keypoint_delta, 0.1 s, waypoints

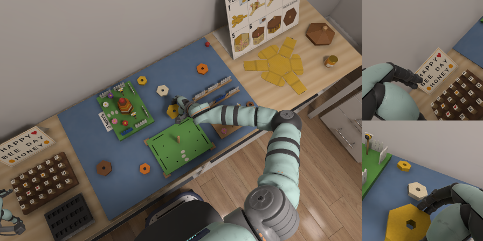R -22 1015 395, -36 93 -8, -23 0 97, 55, tips 13 3 105, 20 71 106, 6 71 105. L -492 778 -3, 0 100 0, 53 0 -85, 81, tips 13 10 103, 18 -89 104, 3 -89 105. Base. Camera 1098, 0 95 32, 100 0 0

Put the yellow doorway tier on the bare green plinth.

R497481499520498492492499451t501514500i499494500m500494499 L500500500499499499500500499 B500500500
